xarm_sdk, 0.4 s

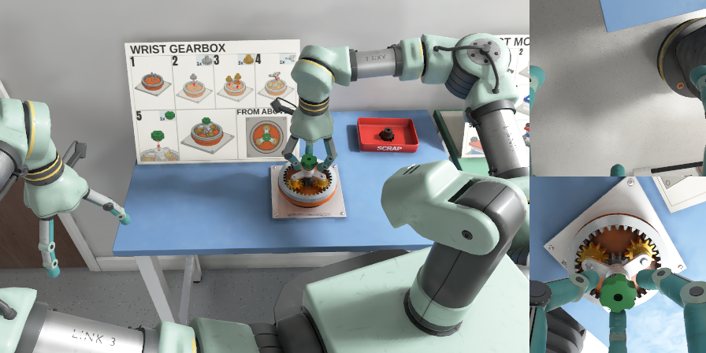R 493 -40 109, 0 0 -100, 12 -99 0, 41, tips 0 -29 147, 25 14 147, -25 14 147. L 398 446 177, 0 0 -100, 0 -100 0, 142, tips 0 82 147, 71 -41 147, -71 -41 147. Camera -145 262 803, 65 -20 -73, -31 -95 -1
right.set_servo_cartesian([492.8, -39.7, 109.1, 179.8, -0.1, 7.0])
right.set_gripper_position(248)
right.move_thumb(0.0, -28.8, 146.6)
right.move_index(25.2, 14.3, 147.0)
right.move_middle(-24.5, 14.3, 146.8)
left.set_servo_cartesian([398.0, 445.6, 177.2, 179.9, 0.1, 0.1])
left.set_gripper_position(850)
left.move_thumb(0.0, 82.0, 146.6)
left.move_index(71.1, -41.0, 146.5)
left.move_middle(-71.1, -41.0, 146.5)

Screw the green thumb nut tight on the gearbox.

right.set_servo_cartesian([492.6, -39.6, 108.6, 179.8, 0.0, 68.7])
right.set_gripper_position(240)
right.move_thumb(0.0, -26.8, 146.6)
right.move_index(22.6, 13.2, 147.0)
right.move_middle(-22.5, 13.3, 146.8)
left.set_servo_cartesian([398.0, 445.5, 177.3, 179.9, 0.1, 0.1])
